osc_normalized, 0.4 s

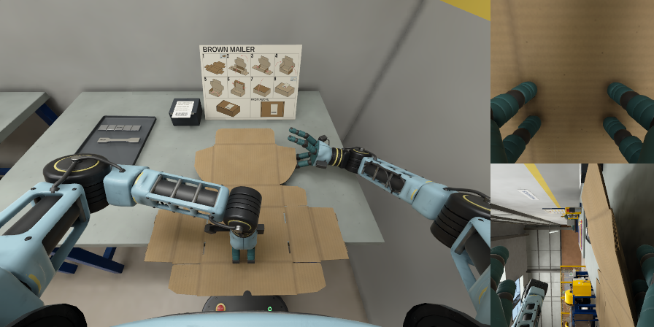R 562 -149 953, 24 97 1, 0 1 -100, 112, tips 19 -66 131, 19 66 131, -19 68 130, -19 -66 132. L 282 4 867, -1 0 -100, 100 0 -1, 63, tips 19 39 130, 19 -40 131, -19 -39 131, -19 39 130. Base. Head 0 52. Camera 126 -1 1432, 61 0 -79, 0 -100 0

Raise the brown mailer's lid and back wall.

[-0.138, 0.011, 0.346, 0.060, 0.010, 0.193, -1.00, 0.000, 0.000, 0.000, 0.000, 0.000, 0.000, 0.000, -0.008, 0.006, 0.000, 0.000, 0.000, -0.003, -0.002, -0.001, 0.000, 0.000, 0.000, -0.10, 0.000, 0.000, 0.000, 0.000, 0.000, 0.000, 0.000, 0.000, 0.000, 0.000, 0.000, 0.000, 0.000, 0.000, 0.000, 0.000, 0.000]
